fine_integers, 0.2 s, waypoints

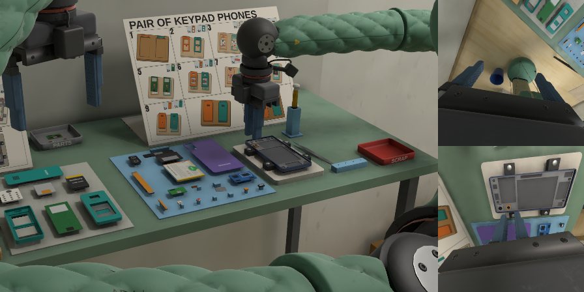R 653 -253 61, 0 0 -100, -97 25 1, 16. L 550 328 302, 0 0 -100, 0 -100 0, 110. Camera -111 798 604, 58 -71 -41, -77 -64 3
65295,-25260,6086,19218,-24819,-73,1600,54966,32752,30238,-31405,-11,30,11000

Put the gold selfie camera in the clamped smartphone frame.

63578,-22629,6443,22235,-22123,-75,1600,54987,32794,30213,-31406,-9,16,11000
